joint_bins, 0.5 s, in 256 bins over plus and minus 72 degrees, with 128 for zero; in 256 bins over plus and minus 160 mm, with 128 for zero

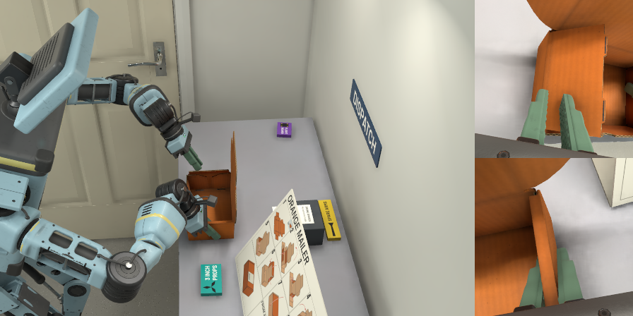R joints 89 24 -83 99 35 -82 76, 574 -79 874, 56 -1 -83, -2 -100 0, 9. L joints 80 40 -59 119 48 -82 62, 530 132 963, 52 -25 -82, -13 -97 21, 15. Torso joints 441. Base. Camera 540 -1266 2200, 6 75 -65, 100 -8 0

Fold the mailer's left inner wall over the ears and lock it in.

128 128 128 128 128 128 128 0 125 132 129 128 126 135 125 153 128 128 128 128
